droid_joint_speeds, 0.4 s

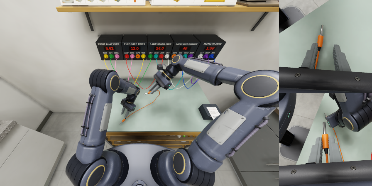R joints 12 29 26 88 11 77 -100, 439 -76 295, -25 63 -73, 93 38 0, 12. L joints -27 60 -13 89 -20 73 173, 398 122 57, -43 38 -82, 66 75 0, 30. Torso joints 570. Base. Head 0 50. Camera 51 -1 739, 64 0 -77, 0 -100 0

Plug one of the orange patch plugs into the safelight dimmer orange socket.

[0.01, -0.01, 0.00, -0.01, 0.01, 0.00, 0.01, 1.00, -0.02, 0.03, -0.03, -0.03, 0.04, 0.02, 0.00, 0.73, 0.002, 0.000, 0.000, 0.000, 0.00, 0.00]
